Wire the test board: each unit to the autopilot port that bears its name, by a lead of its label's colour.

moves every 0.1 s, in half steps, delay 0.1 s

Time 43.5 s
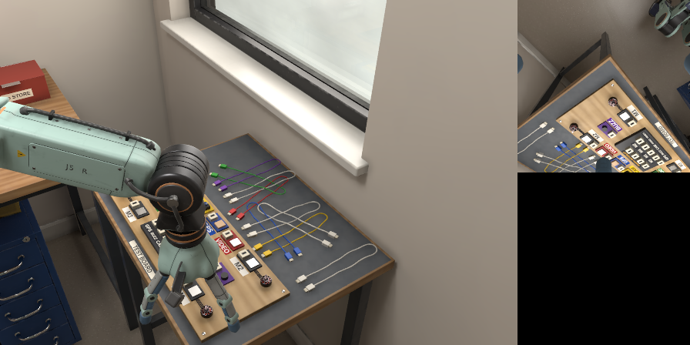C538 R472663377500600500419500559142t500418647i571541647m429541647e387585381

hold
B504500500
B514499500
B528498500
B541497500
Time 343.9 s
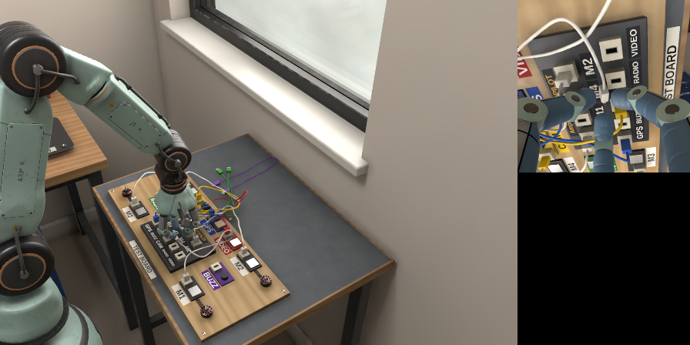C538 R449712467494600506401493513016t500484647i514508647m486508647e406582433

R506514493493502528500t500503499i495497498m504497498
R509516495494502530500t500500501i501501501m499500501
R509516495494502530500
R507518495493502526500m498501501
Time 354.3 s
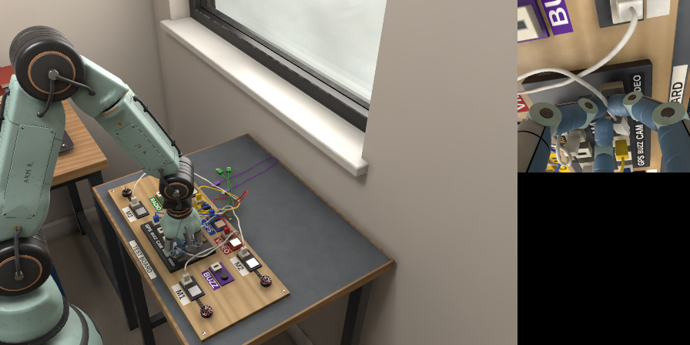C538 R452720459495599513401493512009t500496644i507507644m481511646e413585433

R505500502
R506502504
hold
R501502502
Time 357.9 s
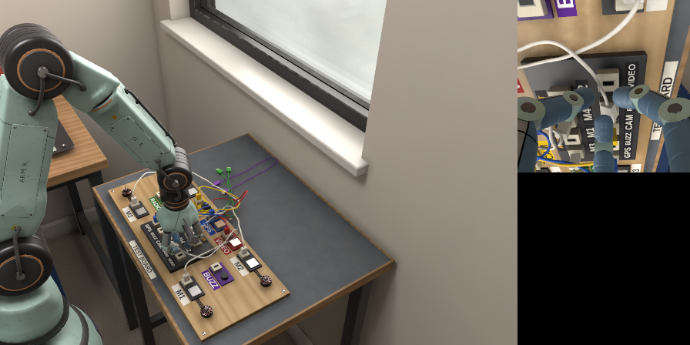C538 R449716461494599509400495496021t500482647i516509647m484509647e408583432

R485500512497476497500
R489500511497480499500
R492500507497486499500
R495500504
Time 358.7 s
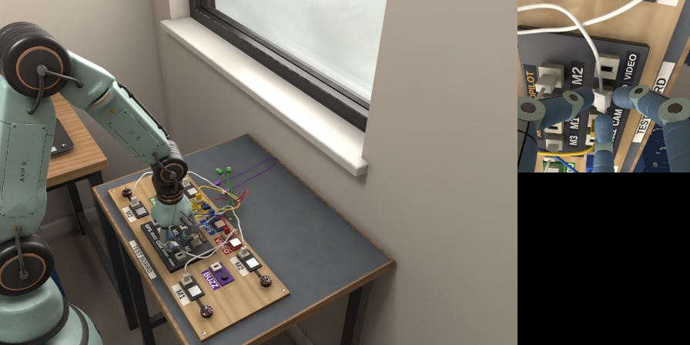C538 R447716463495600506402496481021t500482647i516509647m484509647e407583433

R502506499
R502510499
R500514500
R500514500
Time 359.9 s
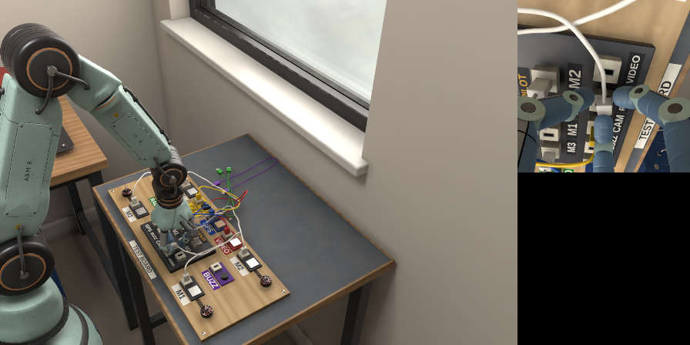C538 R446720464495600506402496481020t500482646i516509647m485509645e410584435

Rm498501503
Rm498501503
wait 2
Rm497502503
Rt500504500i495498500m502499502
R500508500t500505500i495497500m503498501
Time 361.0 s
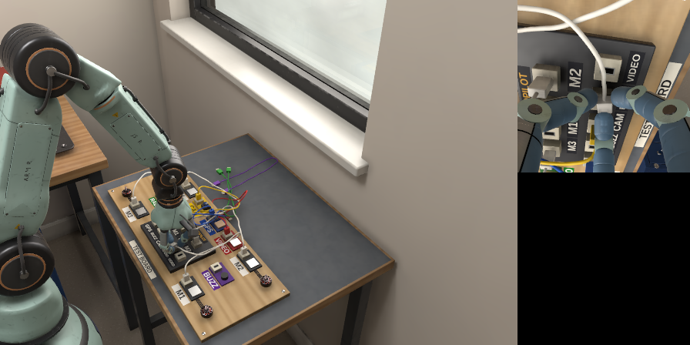C538 R446720464495600506402496481015t500485647i515508648m487508647e410584435

R502488499m504497500
R502478499m505497499
R500472500t500503499i495496498m504498498
R499476498t500508497i490493495m508496495
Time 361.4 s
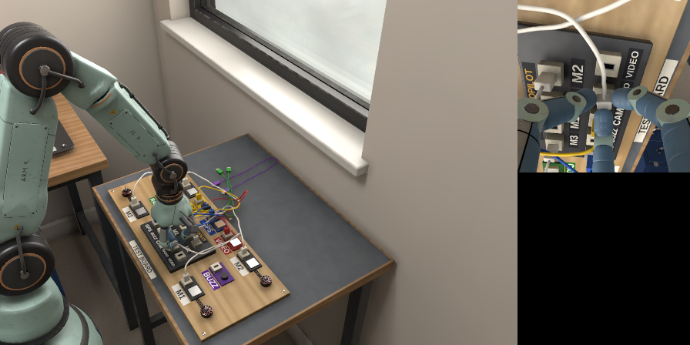C538 R446716464495600506402496481013t500484646i514509647m490505647e408583434

R500484500t500511495i485491492m512493492
R500490500
Ri487491492
R500500500m512494492
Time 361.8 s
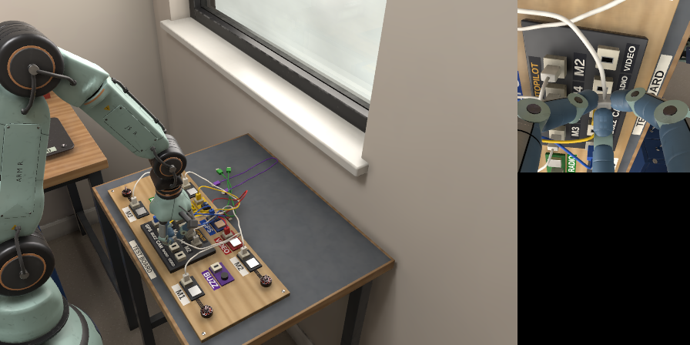C538 R446713464495600506402496481010t500486646i512508646m491505646e405582431

hold
hold
R500494504497500499500
R498486511496502495500t500509496i489491493
R497478531490506491500
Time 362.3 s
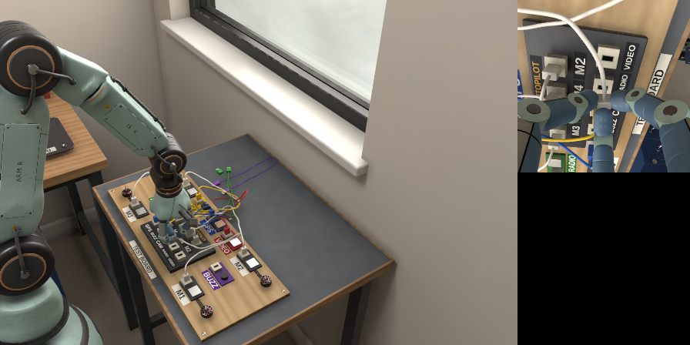C538 R446712465496600505402497481010t500486646i512508646m491505646e404582431

R497474548482510487500
R495480560479512484500
R495488566478512482500t500508496i489491493m511495493
R494494562480512486500
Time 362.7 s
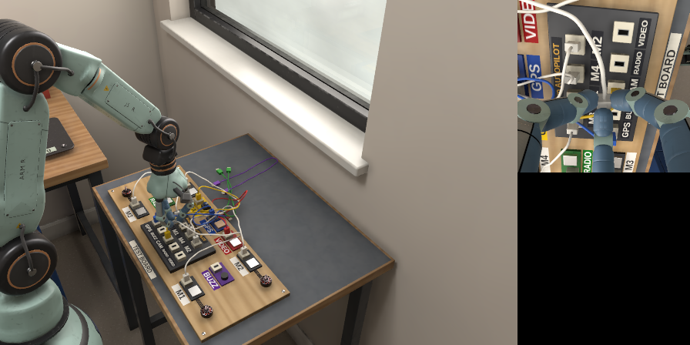C538 R445707475506599492401505488010t500486646i512508646m491505646e402582434

R494498553483510489500
R498500539488506492500
R498502522
R499502509
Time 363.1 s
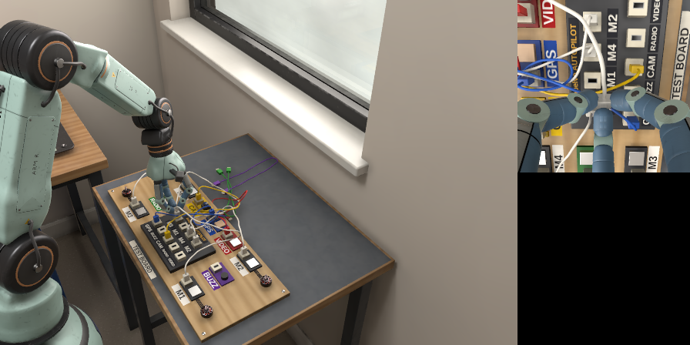C538 R444707486513597480401512493010t500486646i512508646m491505646e405586443

hold
hold
R508498493
R516498485i490491494
R526500477503500501500i491491494
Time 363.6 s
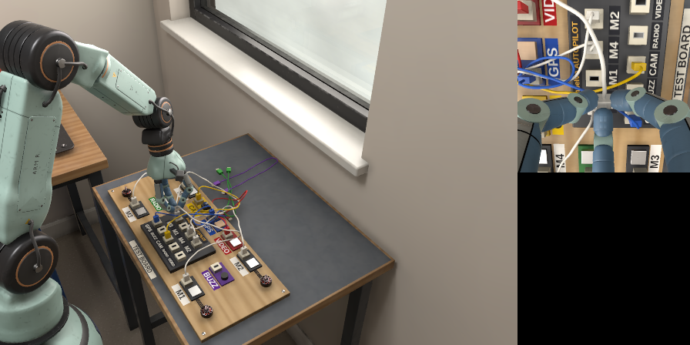C538 R446707485513597480401512493010t500486646i512508646m491505646e405586443

R534504470503502503500m510496494
R533514473503502503500
R523526481504500500500
R507536495503500501500
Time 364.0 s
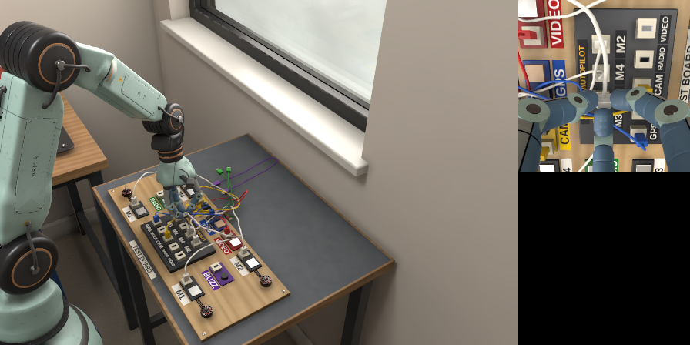C538 R451708480511598482401510494010t500486646i513508646m491505646e407586442

R495540510503500503500
R491534516
R492522514503500501500t500508497i489493494m510495494
R494516507
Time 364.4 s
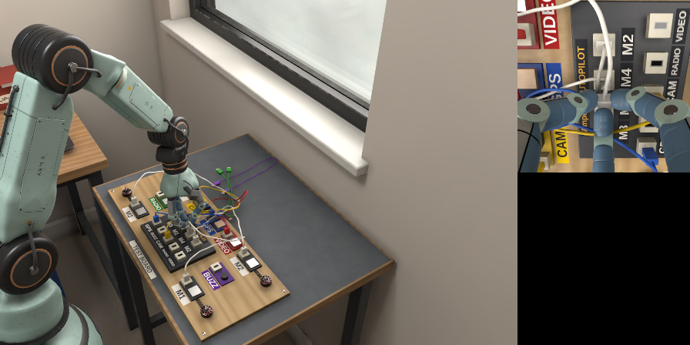C538 R451717482509598485401509494010t500486646i513508646m491505646e411589447

R499512503
R500508500
hold
R500502500
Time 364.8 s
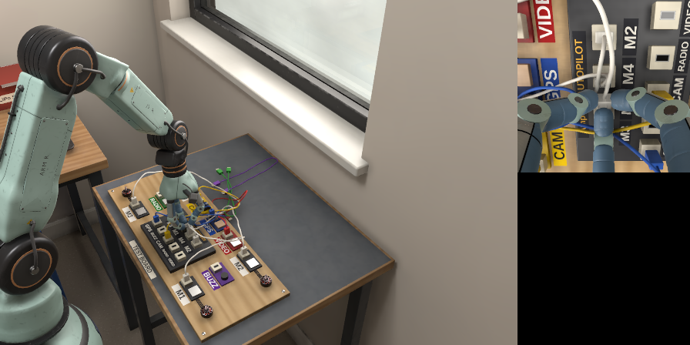C538 R451719482509598485401508494010t500486646i512508646m491505646e411590448

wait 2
R499502503t500506497i490494495m508495495
R496502506i491494496m507496496
R495502508t500505498i492494496
R495502508i493494496m506497496
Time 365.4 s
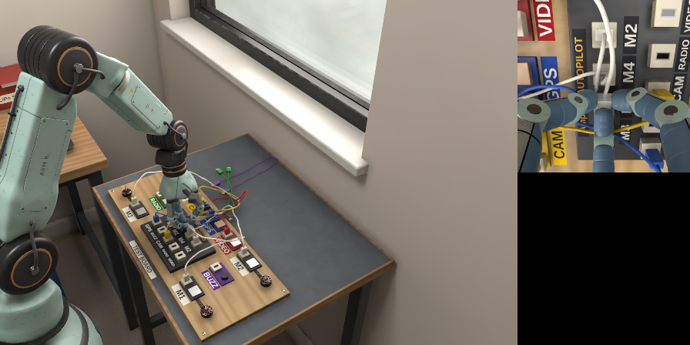C538 R450719483509598485401509494010t500486646i512508646m491505646e411590448

R496500508503498503500m505498497
R496500508507496508500m504498498
R498500505508496510500t500505498i494495497
R498500505506498511500
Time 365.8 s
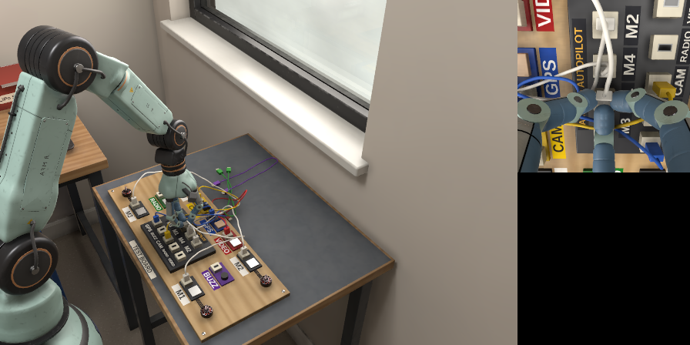C538 R449719484507599488400506493006t500486646i511508646m497502643e411590448

R498498505507498512500m499500501
R498500507509496512500
R498502505508496510500
R498502505506498511500t500504499i497495498m498501501
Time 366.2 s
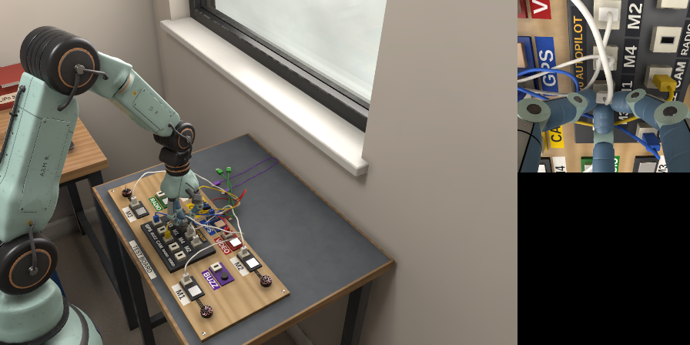C538 R449718486499600493400498491005t500485646i511509646m497502643e413590447

Ri496495498
Rt500505498i495495497m500501500
R498500501t500506497i494494497m501500499
hold
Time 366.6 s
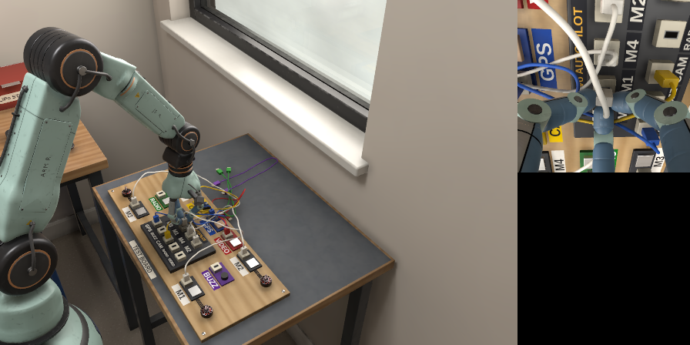C538 R449718486494600496401494490006t500485647i511509646m496502644e414590447

Rt500505498i496494497m500500501
Rm499500501
R500502500
R500504500
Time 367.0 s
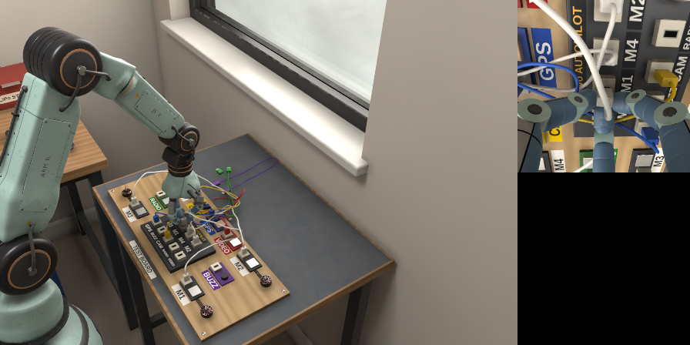C538 R448718486494600496401494490005t500486647i510509646m497502644e414590447

R500504500
R500506500i495494497m501500499
hold
hold
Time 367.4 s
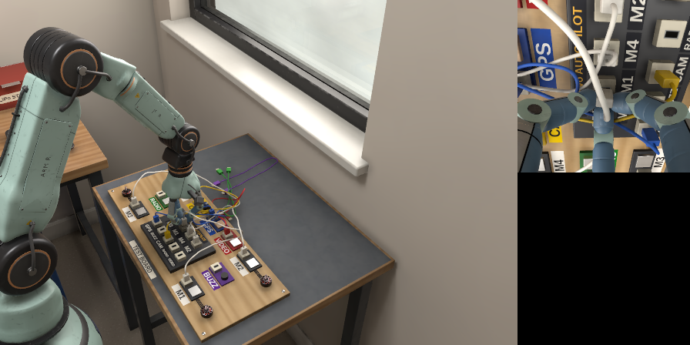C538 R448719486494600496401494490005t500486647i510509646m497502643e414590447

hold
hold
R498502501502494499500
R497502499503488497500
R497502499504486494500
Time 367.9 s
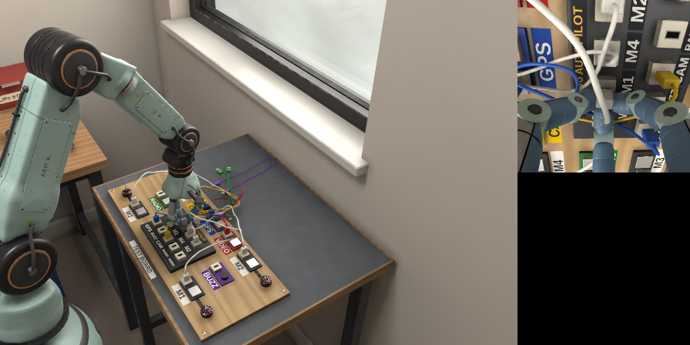C538 R448719487495600496401494488005t500486647i510509646m497502643e414590447

R497502499504486494500
R497504499502488495500
R497506499501492497500
R498506501499498503500
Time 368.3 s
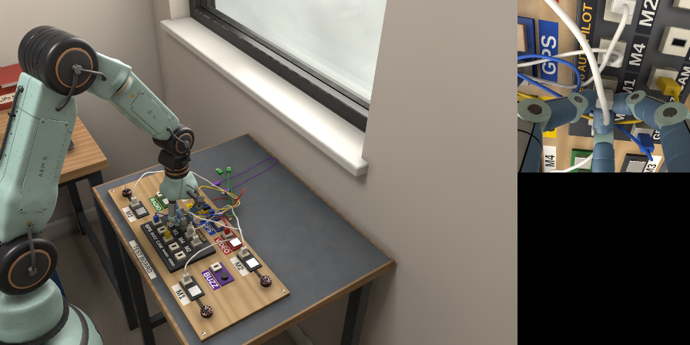C538 R448719486499600498402499478005t500486647i509510646m497502643e412589446

R500504500498504505500
hold
R500504500
hold
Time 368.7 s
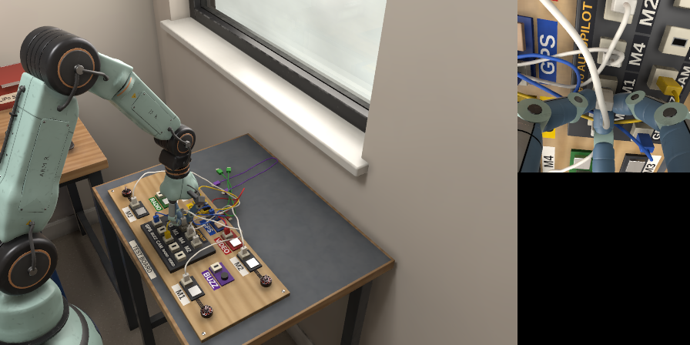C538 R448719487497600498402497479005t500486647i509510646m497502643e413590447

hold
R500502500
R500498500
R500494500501504497500
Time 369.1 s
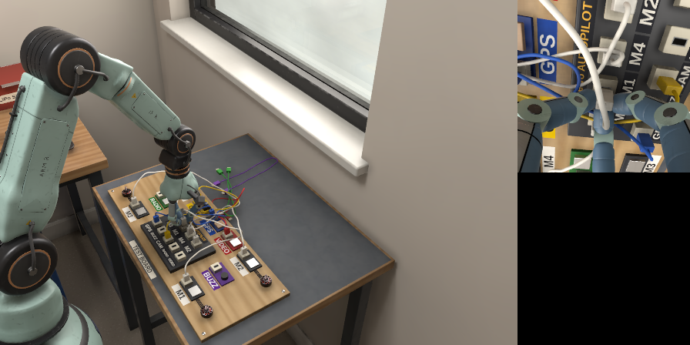C538 R448719487497600498402497479005t500486647i509510646m497502643e413590447

R501492497504508494500
R504494492505510496500
R508496488502510499500i497494498m499501501
R511500485500508500500t500504499i498495499m498501502
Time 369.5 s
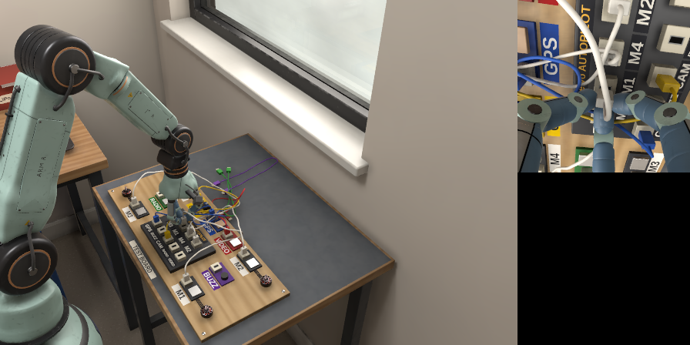C538 R449718485500600500401500485005t500486647i509510646m497502643e412588444

R511504485t500504498
R507508489500502500500i497494498
R504512494
R501512497
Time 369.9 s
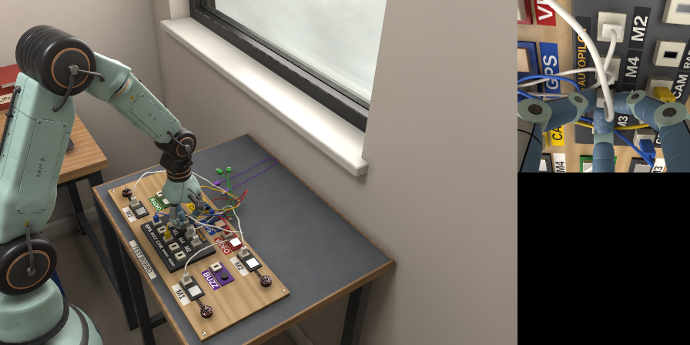C538 R450719483500600500401500488006t500486647i510510647m495503645e412588444

R500510500
hold
hold
hold
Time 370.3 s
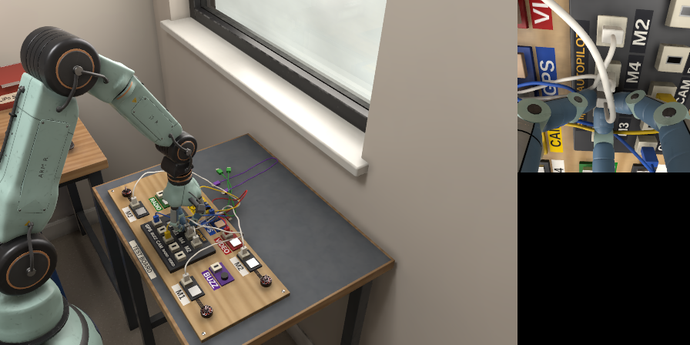C538 R451721483500600500401500488007t500485647i510510647m495503645e414589445

R501502497
R503502497
R501502497
hold
hold
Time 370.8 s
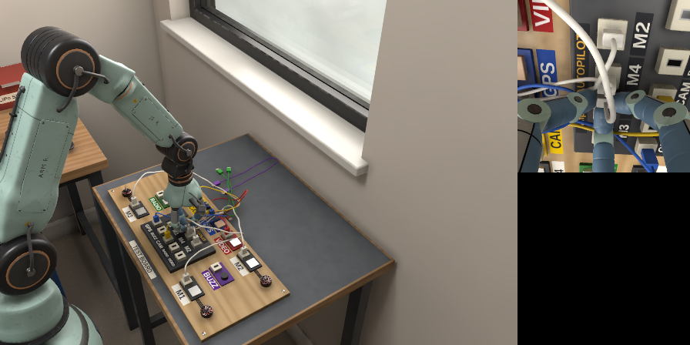C538 R451721482500600500401500488007t500485647i510510647m495503645e414589445

hold
Rt500498500i502501500m498501502
hold
Rt500498500
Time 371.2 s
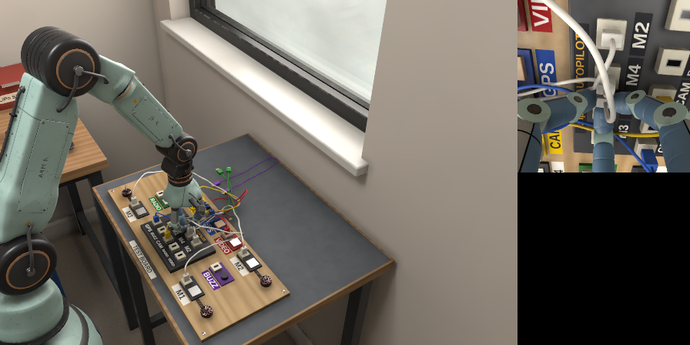C538 R451721482500600500401500488008t500485647i510510647m495503645e414589445

Rt500498500i502501500m498501501
Rt500498500m497502502
hold
hold
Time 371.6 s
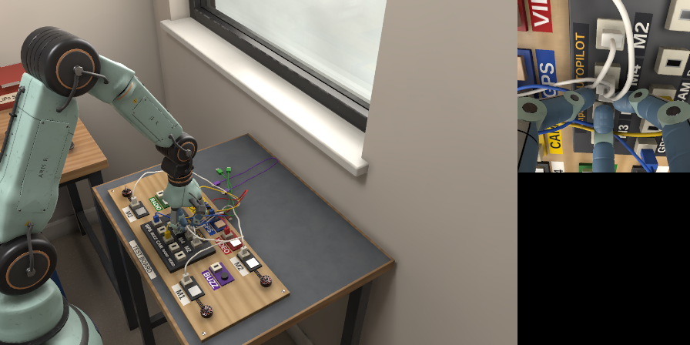C538 R451721482500600500401500488012t500482647i513511647m494503646e414589445

hold
Rm498502501
hold
Rm499502500
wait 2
R501498497m498501501
R504494494
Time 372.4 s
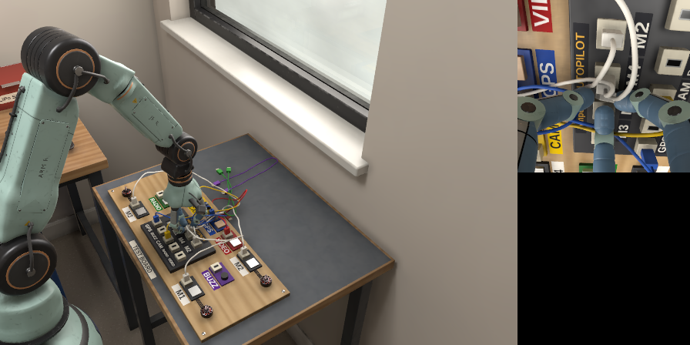C538 R451721482500600500401500488013t500482647i513511647m494504646e414589445

R505494492i501499500m499500501
R505496490t500501500m500499500
R504500492i501499500m501499500
Ri501499500
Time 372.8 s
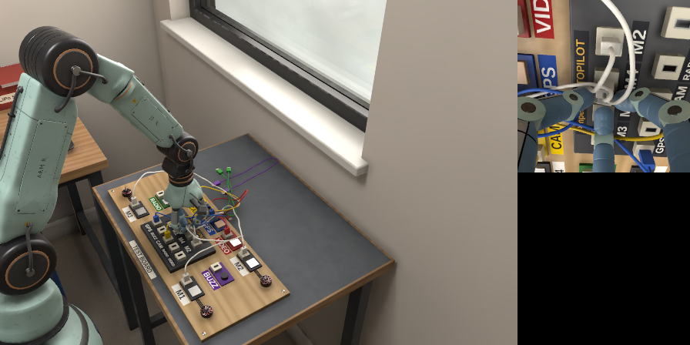C538 R452720480500600500401500488014t500482647i514511647m492505647e413589444

R500500500i501499500
Rm502499499
R500500500501502497500m503499498
R500500500508508486500
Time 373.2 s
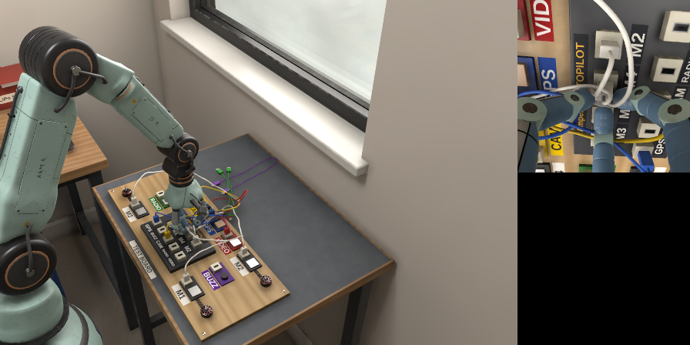C538 R452720480500600500401500488013t500483647i515510647m492504647e413589444

R499500498513512478500
R497500497509510484500
Rm501499500
Rm500499500
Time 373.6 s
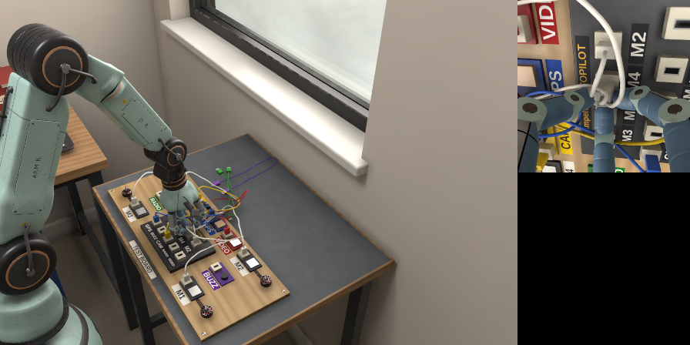C538 R452720480511599506401511495012t500483647i515510647m494504646e410586441

Rm500499501
Rm499499501
Rt500503501i498498501
Rt500506499i495496497m499500500
Rt500507498i495496497
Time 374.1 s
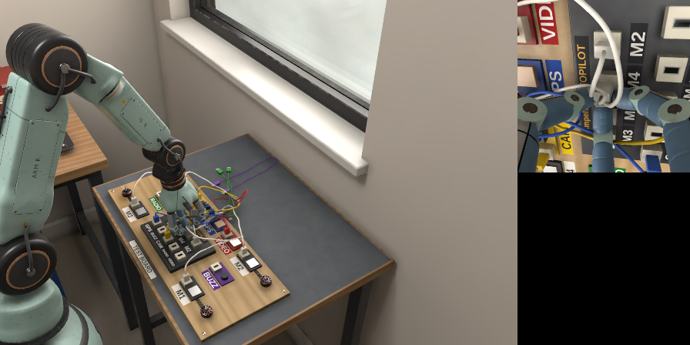C538 R452720480511599506401512495012t500483647i515509647m493503647e410586441

Rt500508497i495496497m499501499
Ri495495497m500502499
Ri496494497m501501499
Rm502500500
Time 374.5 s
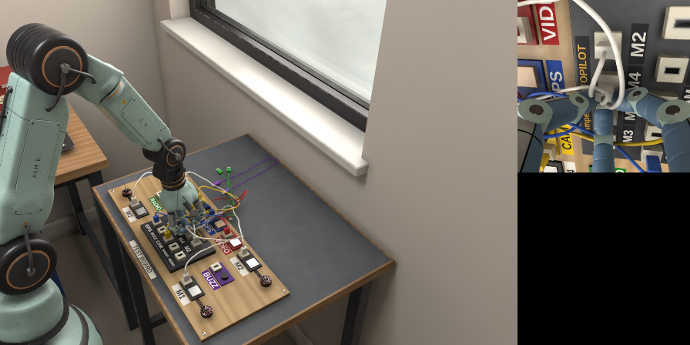C538 R452720480511599506401512495010t500487647i513509646m492505647e410586441

Rm503499500
Ri495494497m502498500
hold
hold
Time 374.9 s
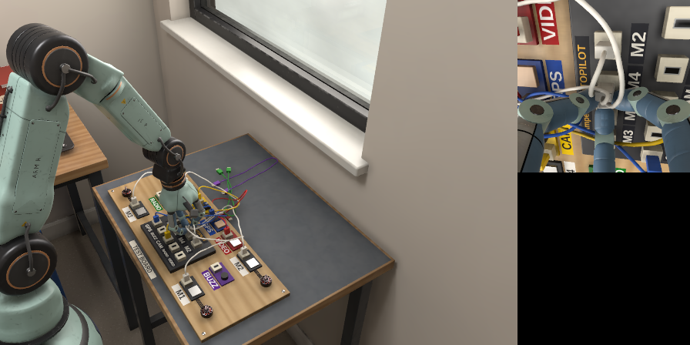C538 R452720480511599506401512495009t500487647i513509646m493505647e410586441

R499496503
R499492503
R499488503
R499488503
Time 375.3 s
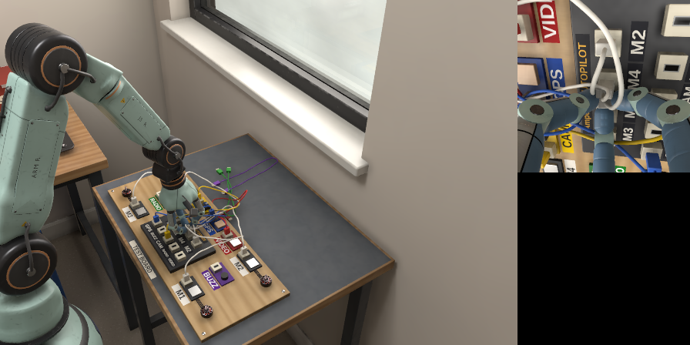C538 R452719481511599506401512495009t500487647i513509646m493505647e409586441

R499490503496500506500
R500490504491500510500
R501492508488500513500
R500494511488500513500
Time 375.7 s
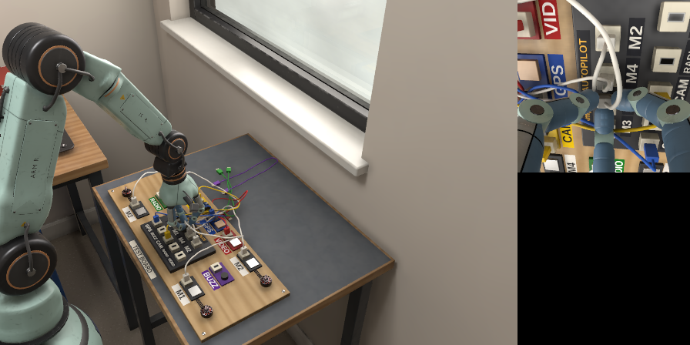C538 R452717481508600503400508495009t500487647i513509646m493505647e409586441

R498496507
hold
hold
hold
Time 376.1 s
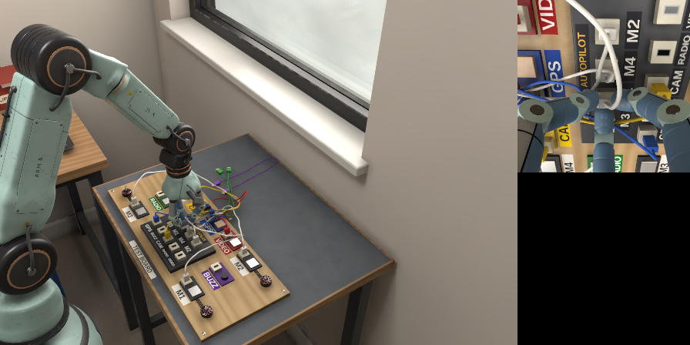C538 R451716482502600497400502494009t500487647i513509646m493505647e411587443

R497500503494494502500
R494500507487488505500
R493498509485486506500
R495498508487486505500
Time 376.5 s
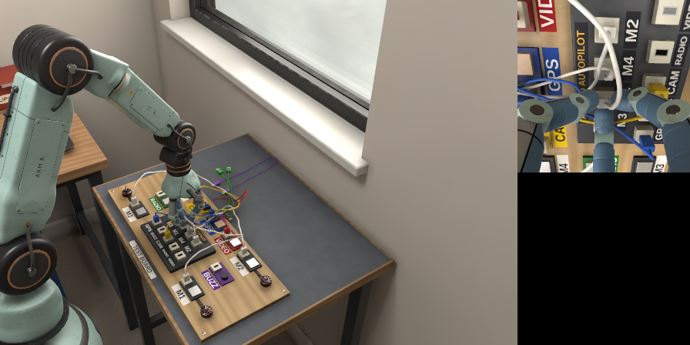C538 R450716483500600493401500490009t500487647i513509646m493505647e412588445

R498502505
hold
hold
hold
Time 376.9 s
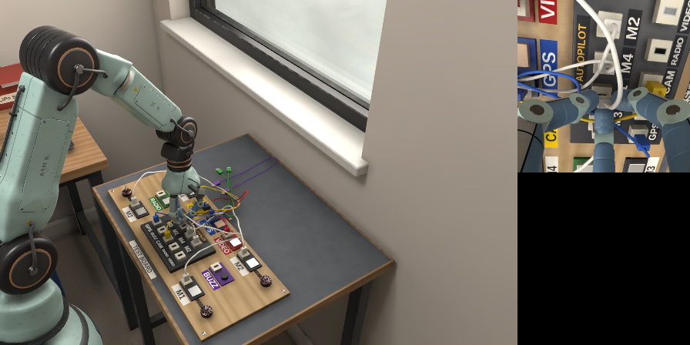C538 R450716484499599487401497484009t500487647i513509646m493505647e412590447

R498504501
R496506501
R498506501
R500506500
R500506500
